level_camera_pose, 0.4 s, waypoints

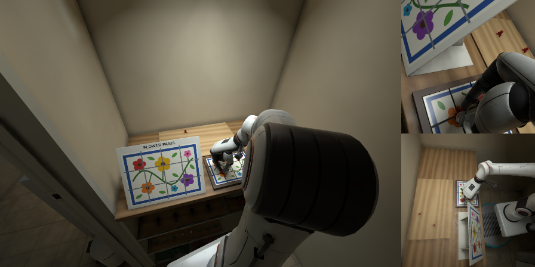R 109 606 484, 10 99 -10, -81 15 56, 0, tips 21 52 176, 23 78 178, 9 64 89, -15 61 80, -31 59 72. Base. Camera 1517, 0 62 79, 100 0 0
R527652371510599490419515556000t500500500i500500500m500500500r500500500l500500500 B500500500

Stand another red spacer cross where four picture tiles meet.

R527651371513599494419514556000t501513496i502488496l501499500
